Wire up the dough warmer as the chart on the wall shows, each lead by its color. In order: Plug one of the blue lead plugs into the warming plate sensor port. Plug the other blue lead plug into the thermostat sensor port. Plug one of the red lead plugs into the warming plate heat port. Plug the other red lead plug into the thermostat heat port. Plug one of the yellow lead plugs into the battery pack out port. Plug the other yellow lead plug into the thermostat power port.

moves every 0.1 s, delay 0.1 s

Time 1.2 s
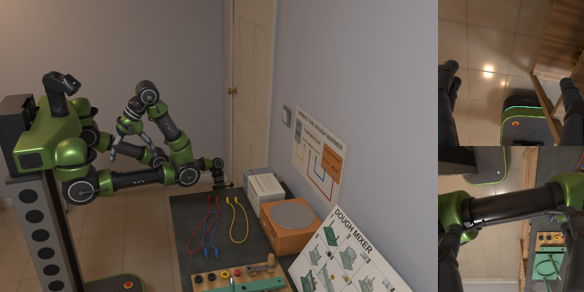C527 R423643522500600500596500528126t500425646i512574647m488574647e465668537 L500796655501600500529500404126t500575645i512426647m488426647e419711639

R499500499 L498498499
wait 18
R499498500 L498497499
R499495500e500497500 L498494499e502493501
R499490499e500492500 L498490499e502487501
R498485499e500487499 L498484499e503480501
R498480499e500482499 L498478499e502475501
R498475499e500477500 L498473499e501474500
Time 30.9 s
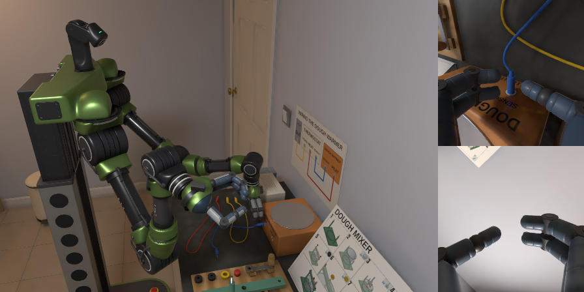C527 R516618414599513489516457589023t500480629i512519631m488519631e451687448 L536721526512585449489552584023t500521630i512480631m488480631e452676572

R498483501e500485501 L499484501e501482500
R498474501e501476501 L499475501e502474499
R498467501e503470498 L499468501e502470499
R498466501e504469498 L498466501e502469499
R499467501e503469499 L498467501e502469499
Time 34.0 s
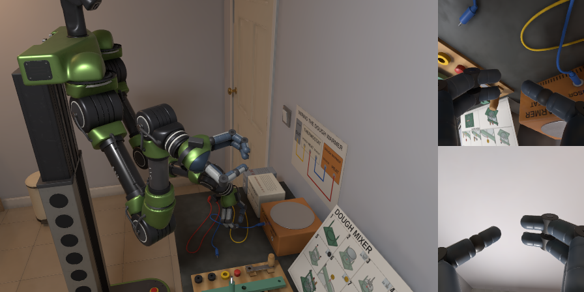C527 R516590414599513489516457589023t500480629i512519631m488519631e451659448 L515713505523593472564507576023t500521630i512480631m488480631e425665565

L468520484516532504500
L470521487516532506500
L472521489515531507500
L475520491514529506500
L480518493512526505500
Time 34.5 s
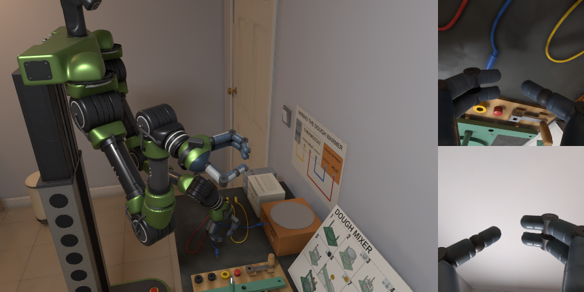C527 R516590414599513489516457589023t500480629i512519631m488519631e451659448 L503721500510598485590498544023t500521630i512480631m488480631e421666562

L485515495510522504500
L490512497507517503500
L494507499504511501500
hold
L498501501501502500500
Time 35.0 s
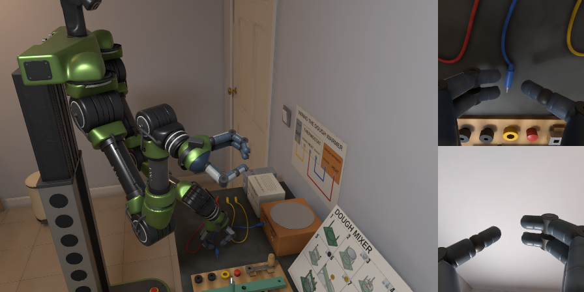C527 R516590414599513489516457589023t500480629i512519631m488519631e451659448 L496728497500600499599500511023t500521630i512480631m488480631e421665560

hold
hold
hold
L498507500500501500500
L498514500500503500500
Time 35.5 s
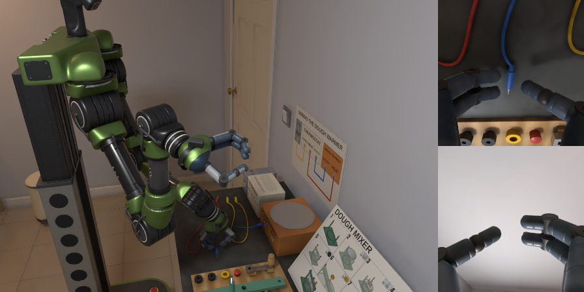C527 R516590414599513489516457589023t500480629i512519631m488519631e451659448 L496729497500600500600500510023t500521630i512480631m488480631e421665560

L498518500
L499517500
L499515500
L499513501
L499509501
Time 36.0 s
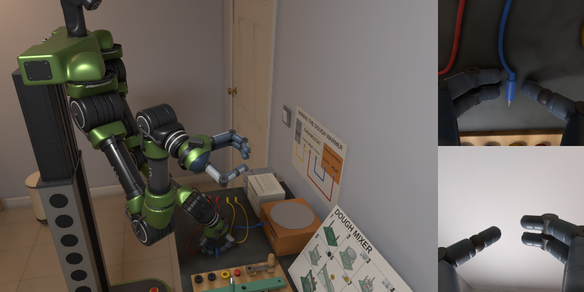C527 R516590414599513489516457589023t500480629i512519631m488519631e451659448 L496735497500600500600500507023t500520629i512480631m488480631e421665559

hold
Li500501500
Lm500501500
Lt500502502
hold
Lt500497502i500505500m500505500
hold
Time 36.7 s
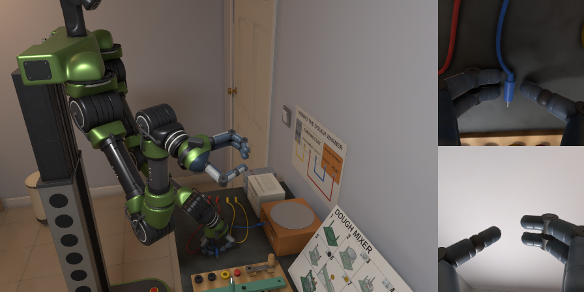C527 R516590414599513489515457589023t500480629i512519631m488519631e451659448 L496736497501600500600499507021t500519628i512481630m488481630e422664559

hold
Lt500497501i500504500m500504500
Lt500497502i500504501m500504501
Li500504501m500504501
Lt500497502i500504501m500504501
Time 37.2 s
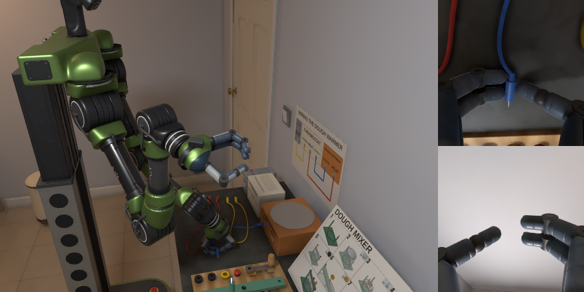C527 R516590414599513489516457589023t500480629i512519631m488519631e451659448 L497736496501600500600499507011t500515628i512487630m488487630e422664559

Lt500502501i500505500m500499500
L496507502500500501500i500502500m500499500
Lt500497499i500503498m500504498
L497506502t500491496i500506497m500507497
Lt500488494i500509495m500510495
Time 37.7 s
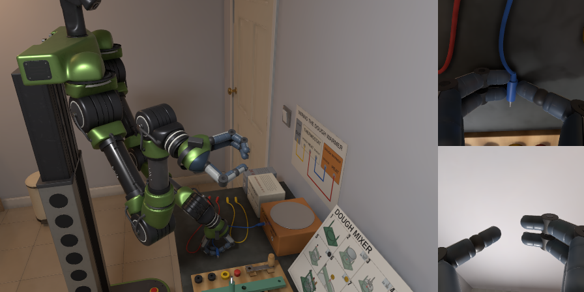C527 R516590414599513489516457589023t500480629i512519631m488519631e451659448 L496736496501600500600499507008t500514627i512490630m488488630e421664559

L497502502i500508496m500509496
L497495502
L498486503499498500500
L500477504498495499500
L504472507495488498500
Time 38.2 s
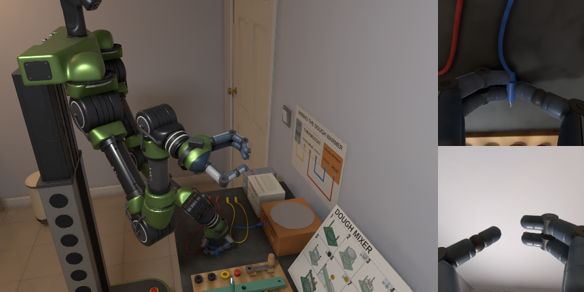C527 R516590413599513489516457589023t500480629i512519631m488519631e451659448 L496735497500600500600500507004t500512627i512491630m488490630e421665559

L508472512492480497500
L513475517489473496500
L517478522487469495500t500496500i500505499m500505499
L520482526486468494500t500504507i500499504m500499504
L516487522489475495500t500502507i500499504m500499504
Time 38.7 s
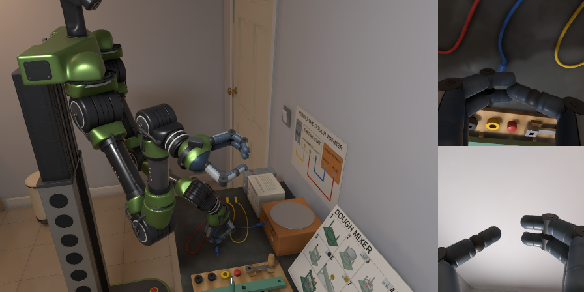C527 R516590414599513489515457589023t500480629i512519631m488519631e451659448 L500725501506599489594498535000t500504623i512497627m488497627e420667564

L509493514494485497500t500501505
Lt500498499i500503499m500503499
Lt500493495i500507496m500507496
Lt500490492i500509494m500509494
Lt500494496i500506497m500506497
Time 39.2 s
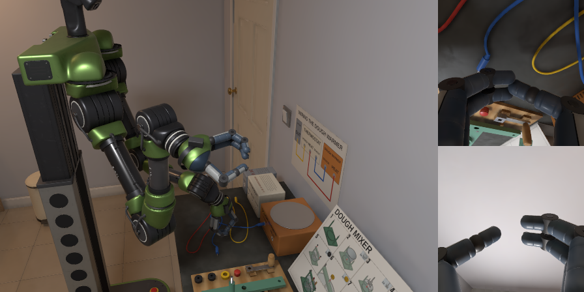C527 R516590414599513489516457589023t500480629i512519631m488519631e451659448 L505722506514597481584499555000t500505628i512497630m488497630e419669567

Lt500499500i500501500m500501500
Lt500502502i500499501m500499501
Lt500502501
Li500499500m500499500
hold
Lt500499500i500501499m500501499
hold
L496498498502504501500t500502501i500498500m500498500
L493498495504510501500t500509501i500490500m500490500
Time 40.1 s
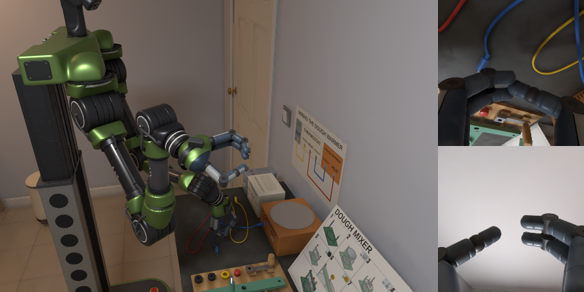C527 R516590414599513489516457589023t500480629i512519631m488519631e451659448 L505722506513597482584499555000t500505628i512497630m488497630e419669567

L490497491507516502500t500514501i500486500m500486500
L488497488509520503500t500513501i500486501m500486501
L486498487510522504500
L485501487511523505500
L486508490510522505500i500498500m500498500
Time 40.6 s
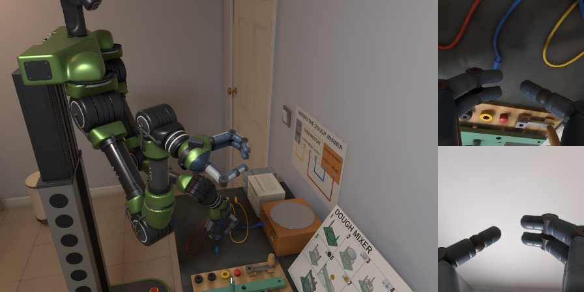C527 R516590414599513489516457589023t500480629i512519631m488519631e451659448 L500721502506599490594498533021t500520630i512482631m488482631e420668564

L488514492508519504500
L490519495505515502500
L492520498503512501500
L495515500
L497508500501504500500
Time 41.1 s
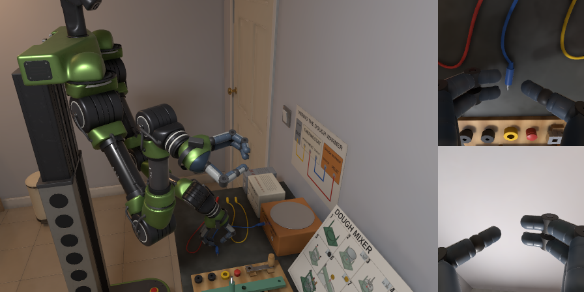C527 R516590414599513489516457589023t500480629i512519631m488519631e451659448 L496727499500600499600500509023t500520630i512481631m488481631e420667562

hold
hold
hold
L500506501
L500513501
L499518501
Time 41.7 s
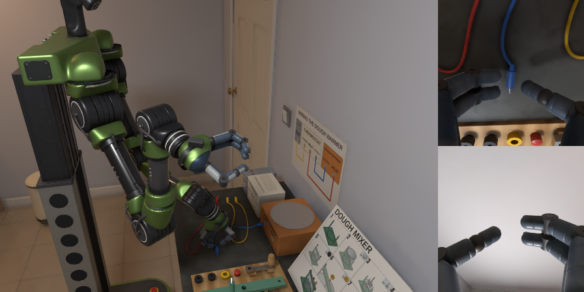C527 R516590414599513489516457589023t500480629i512519631m488519631e451659448 L496729499500600500600500507023t500520630i512481631m488481631e420667562

L499518501
L499516501
L499513501499501500500
L499508501
L497507501
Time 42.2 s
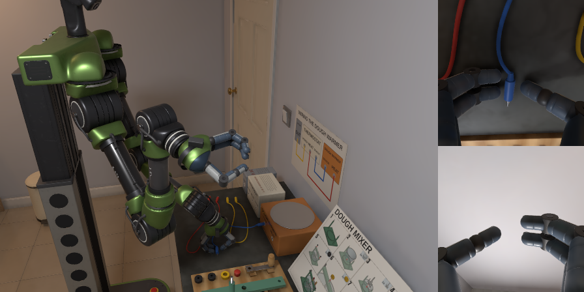C527 R516590414599513489516457589023t500480629i512519631m488519631e451659448 L496736499501600500600499507021t500519628i512481631m488481631e420666561

L497507501
Lt500502502
hold
Lt500502503
Lt500497502i500504500m500505500
hold
Li500504500
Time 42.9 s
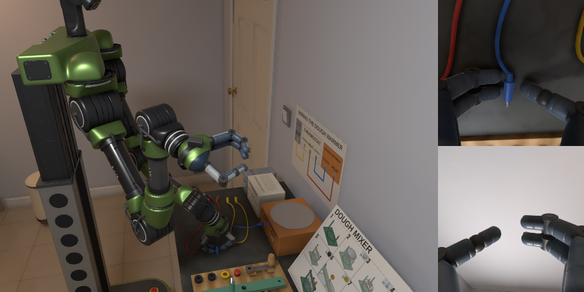C527 R516590414599513489515457589023t500480629i512519631m488519631e451659448 L497736499501600499600499506020t500519628i512481630m488481630e421666561

Lt500497502i500504501m500505501
Lt500497502i500504501
Li500504501m500504501
Lt500497501i500505500m500505500
Lt500502501i500505500m500501500
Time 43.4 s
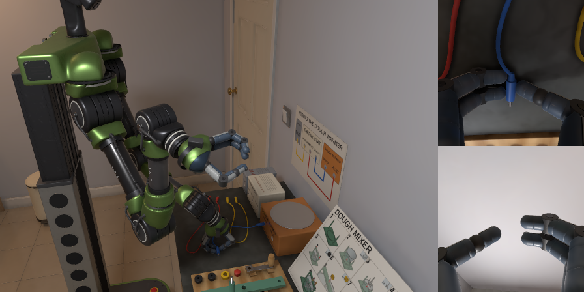C527 R516590414599513489516457589023t500480629i512519631m488519631e451659448 L497736499501600499600499506009t500514628i512487630m488488631e421666561

Li500505500
Li500505500m500499500
hold
Lt500500501i500501500m500501500
Lt500495498i500504498m500505498
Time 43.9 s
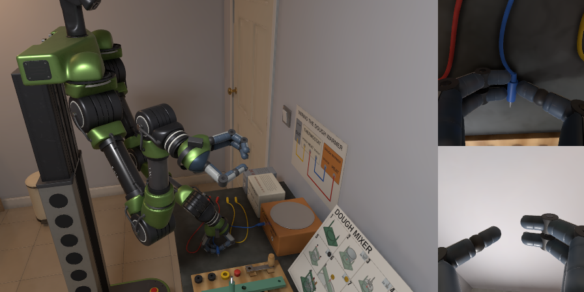C527 R516590414599513489516457589023t500480629i512519631m488519631e451659448 L496736499501600499600499506007t500515628i512491630m488489630e421666561

Lt500490495i500507496m500509496
L497502502t500489494i500508495m500509495
L497495502m500508496
L498487503500498500500
L500477503498494500500
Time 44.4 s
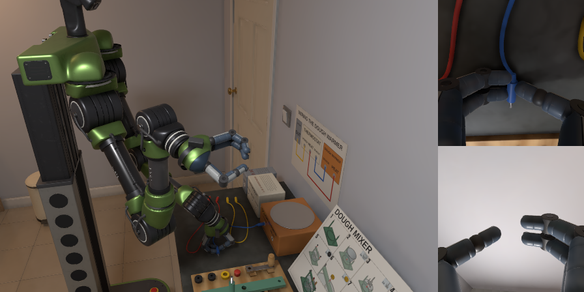C527 R516590414599513489516457589023t500480629i512519631m488519631e451659448 L496736499500600499600500506004t500513626i512492629m488491629e420666561

L504472506495487498500m500508496
L508472511492480497500
L512475517489473496500
L517478521487470494500
L520482525486468493500
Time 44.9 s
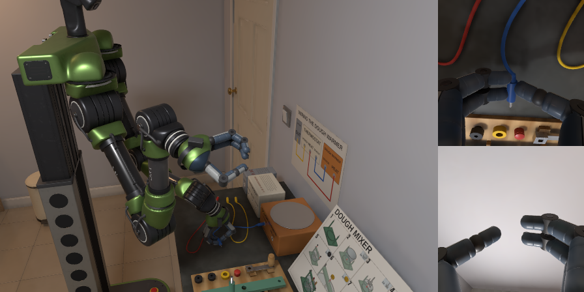C527 R516590414599513489515457589023t500480629i512519631m488519631e451659448 L499726502504600492597499526004t500513626i512492629m488490629e419668564

L521486528486467493500
L522489531486466494500
L522492535487466495500
L522494538487466498500
L522496541488466501500
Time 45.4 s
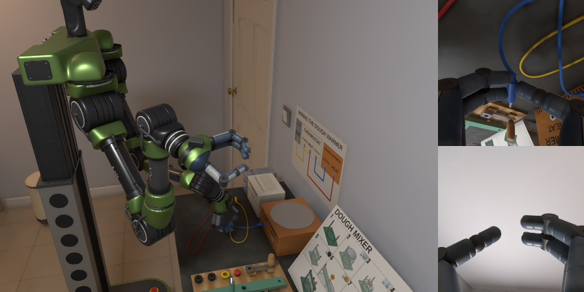C527 R516590414599513489515457589023t500480629i512519631m488519631e451659448 L508721513519595477574501567004t500513626i512492629m488490629e419671570

L522498544489466506500
L521499547490467510500
L520500548491469515500
L518501548491471518500
L516504546490473520500
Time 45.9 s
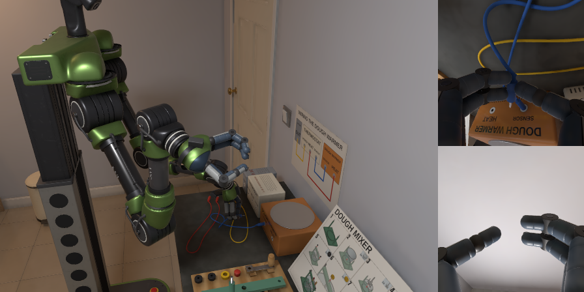C527 R516590414599513489516457589023t500480629i512519631m488519631e451659448 L517720528524593473539516591004t500513626i512492629m488490629e425669575

L515508543488474520500
L513511538487477518500
L512513530486481515500
L511513521489486510500
L513511513493492506500
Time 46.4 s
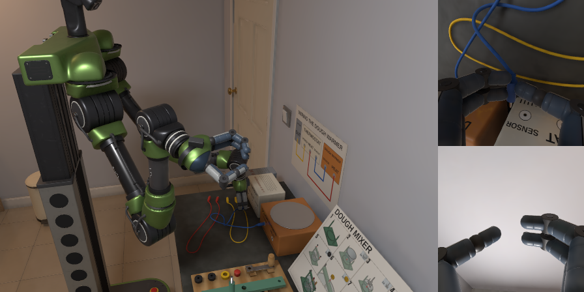C527 R516590414599513489516457589023t500480629i512519631m488519631e451659448 L524724546509593463494537593004t500513626i512492629m488490629e438663580

L512507507
L508504504
L503501502
hold
hold
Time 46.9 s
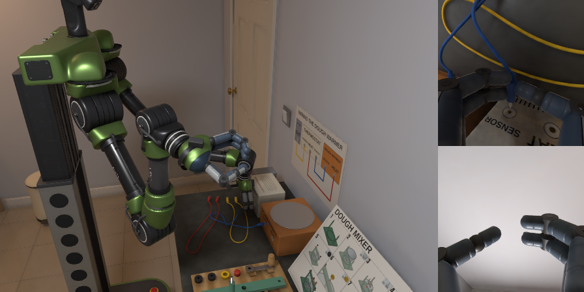C527 R516590414599513489516457589023t500480629i512519631m488519631e451659448 L528727549507591458485542589004t500513626i512492629m488490629e444659582

hold
hold
hold
hold
hold
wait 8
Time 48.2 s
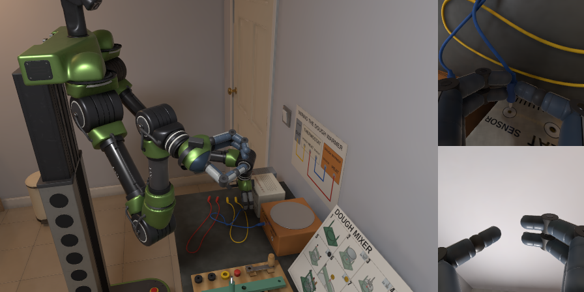C527 R516590414599513489516457589023t500480629i512519631m488519631e451659448 L528727549507591458486542589004t500512626i512492629m488490630e444659582

hold
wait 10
L499499501
L501499501499499499500
L502498501499498499500
L503498501
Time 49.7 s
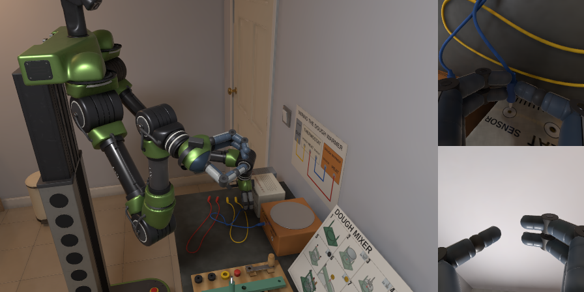C527 R516590414599513489516457589023t500480629i512519631m488519631e451659448 L528727549507591458486542589004t500512626i512492629m488490630e444659582

L503498501500499499500
L504499502
L504499502
L504499502
L505499502
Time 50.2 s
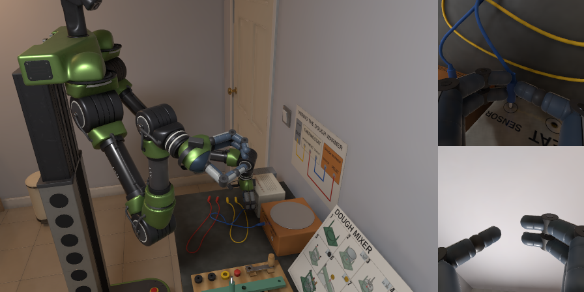C527 R516590414599513489516457589023t500480629i512519631m488519631e451659448 L530727550509590458485543589004t500512626i512492629m488490630e446658582

L509498503
L512497504
L514496504
L513496505
L513496505
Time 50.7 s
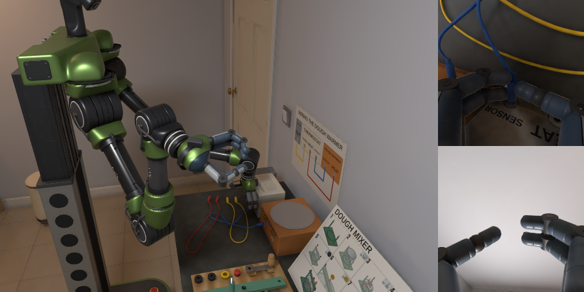C527 R515590413599513489516457589023t500480629i512519631m488519631e451659448 L533727550508590458485543589004t500512626i512492629m488490630e449654581

L511497504
L506498503
L501499502
L498500501
L495500501
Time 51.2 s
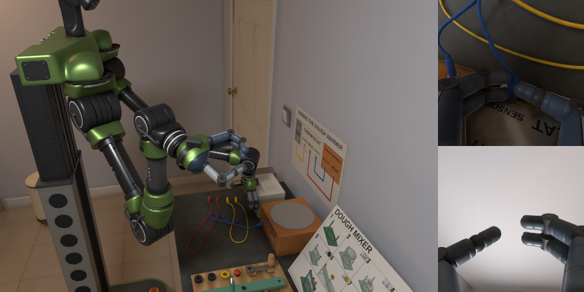C527 R515590413599513489515457589023t500480629i512519631m488519631e451659448 L534727550511590459485543589003t500512626i512491630m488491630e449654581

L495500500
hold
hold
hold
hold
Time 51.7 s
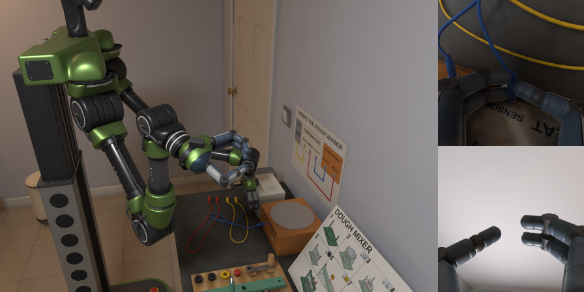C527 R516590414599513489516457589023t500480629i512519631m488519631e451659448 L534727550510590459485543589003t500512626i512491630m488491630e448655581

hold
R503508510498497504500 Lt500493497i500507496m500507496
R508518520496494509500 Lt500499500i500500499m500500499
R513529531494491513500 Lt500506502i500492500m500493500
R516536539492489516500 Lt500508503i500489501m500490501
R517541545491488518500 Lt500509503i500489501m500490501
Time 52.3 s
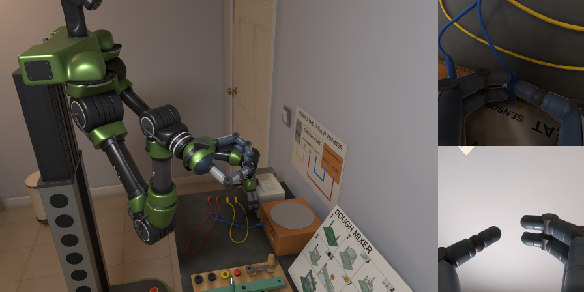C527 R518595418598520493514461591023t500480629i512519631m488519631e452661451 L534727550510590458485543589006t500513627i512490630m488489629e448655581

R517544549490487519500 L498499501i500492501m500494501
R515546552490486520500 L496493504t500502500i500497500
R513546553489486519500 L493487506
R509546555490486519500 L489481509501499499500t500499500i500501500
R506544556490487518500 L484479510503498498500
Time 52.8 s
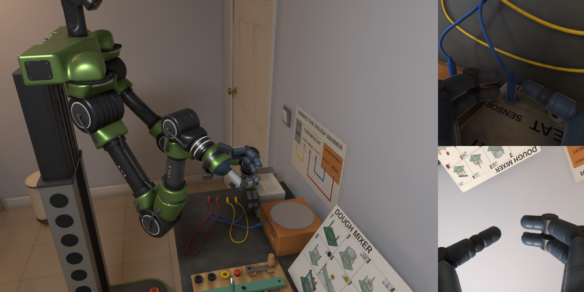C527 R526614438589545506505477597023t500480629i512519631m488519631e453666465 L532726551509590458485543589024t500521629i512480631m488481630e447656582

R502544558490488517500 L478479514504495495500
R500543559490488516500 L473481518505492493500
R497542559491488515500 L471484525506489492500
R494542560491487514500 L471486530506487491500
R492542560492487514500 L473488534505486490500
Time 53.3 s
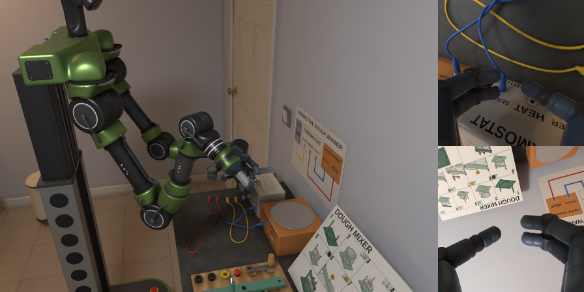C527 R527631459576564512493489599023t500480629i512519631m488519631e448672481 L526718556517591463481540590023t500520629i512480631m488480630e434666585

R490541560492487513500 L475490537504486490500
R489540560492486512500 L477491538503486490500
R487540560492486511500 L478491539502487491500
R486540560492485510500 L478491539501488492500
R484540560492485510500 L478491539501489493500
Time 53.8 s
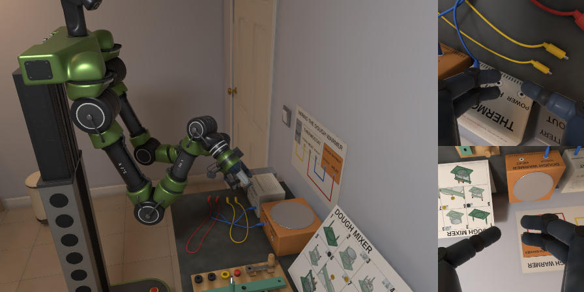C527 R524650486558580516474499597023t500480629i512519631m488519631e438677492 L515714572537589475468538587023t500520629i512480631m488480630e418675591

R483540559493484509500 L478492539501489493500
R482540559493484509500 L477492538501490494500
R481540559494483509500 L477492538500491495500
R480540558494483509500 L477491538499492496500
R479540558494483509500 L477491537498492496500
